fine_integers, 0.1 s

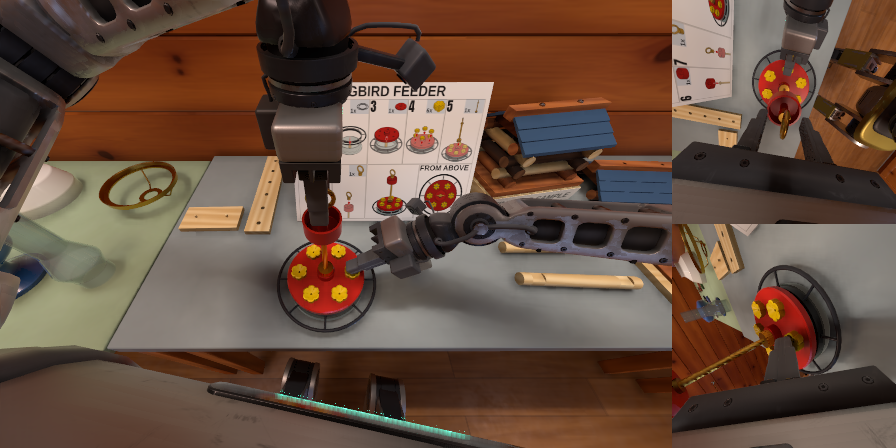R 311 13 73, -13 75 -65, 13 -64 -76, 0. L 301 64 249, 0 0 -100, -99 -16 0, 45. Base. Head 10 52. Camera 114 13 444, 61 10 -78, 17 -99 0
31145,1310,7309,-22716,-2170,827,0,30100,6380,24883,23964,-20295,34,4544,0,0,0,1683,9011

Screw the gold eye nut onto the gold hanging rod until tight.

31084,1125,6536,-22910,-2186,908,0,30212,6402,24896,26647,-16496,-51,4545,2,-2,0,1667,8987
